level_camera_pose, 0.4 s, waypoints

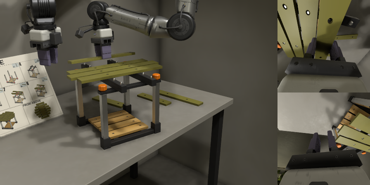R -297 257 1008, 0 100 -1, 41 1 91, 24. L -144 297 1241, 7 99 -12, -54 14 83, 41. Base. Camera 1317, 0 35 94, 100 1 0
R426564502500600499541501591024 L464574560507599488446514583041 B500500500

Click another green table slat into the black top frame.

L464577560507599489447513584031
